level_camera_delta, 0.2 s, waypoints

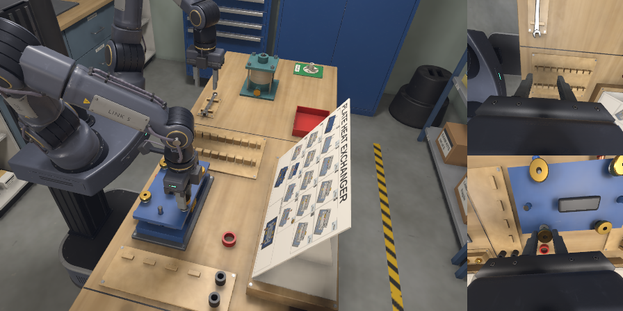R -98 633 528, 0 100 0, 22 0 98, 29. L -69 553 954, 0 100 0, 97 0 -24, 50. Base. Camera 756, 3 67 74, 100 -4 0

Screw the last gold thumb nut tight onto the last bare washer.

R500505500501496500471 L500500500500500500500 B500500500
